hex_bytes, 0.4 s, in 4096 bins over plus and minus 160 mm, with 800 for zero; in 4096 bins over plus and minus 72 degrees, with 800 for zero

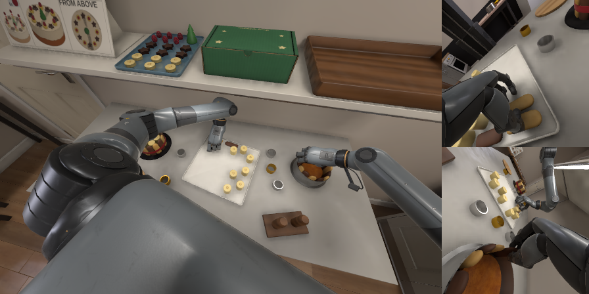R 362 569 315, -1 90 43, -95 -14 27, 8, tips 17 34 124, 24 58 125, 6 58 125, -13 40 64. L -34 650 447, 3 100 7, 25 -7 97, 18, tips 17 -22 107, 26 -70 109, 6 -43 75, -13 -40 67. Base. Head 30 56. Camera 660, 0 83 56, 100 0 0

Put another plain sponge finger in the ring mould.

8717F98B784C7F17DCFFF8008008008008008008008008008008008008356DB8068378077FFCD97FF80D803800800800800800800800800800800800800800800
